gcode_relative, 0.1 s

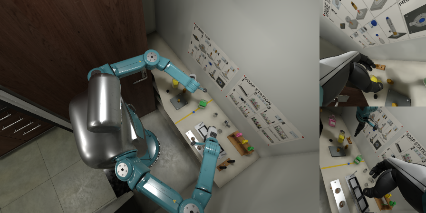R 481 -235 1165, 2 2 -100, 78 62 3, 44, tips 15 18 124, 24 76 125, 6 76 125. L 570 137 1096, 2 3 -100, -48 -88 -3, 50, tips 15 -14 124, 24 -79 126, 6 -79 125. Base. Camera 168 -300 2169, 12 32 -94, 92 -39 -2

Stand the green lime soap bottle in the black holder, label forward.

T1 G91 G1 X0.0 Y0.0 Z0.0 A0.0 B0.0 C0.0 S44.2
T2 G91 G1 X0.0 Y0.0 Z0.0 A0.0 B0.0 C0.0 S50.3
M100 (base) 16.4 9.4 -3.2
